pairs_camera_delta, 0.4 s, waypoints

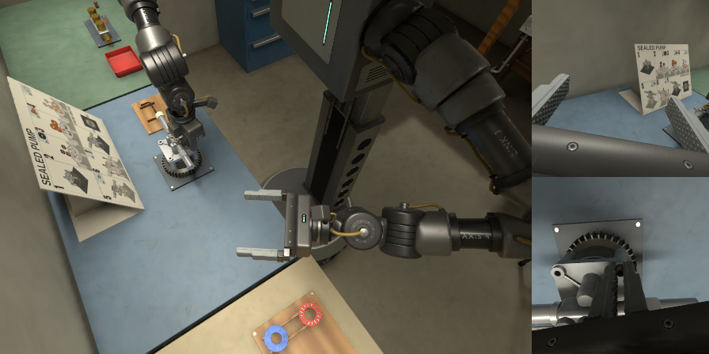R -218 -95 947, -1 54 84, 67 63 -39, 9. L -36 86 613, -100 -3 9, 8 -81 58, 110. Base. Camera 868, 1 -54 -84

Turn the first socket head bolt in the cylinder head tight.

R: position x=+0 y=+0 z=-1 rotation rx=+0.1 ry=-5.7 rz=-9.0 grip=+15 | L: position x=+0 y=+0 z=+0 | base forward=+0 left=+0 turn_left=+0.0
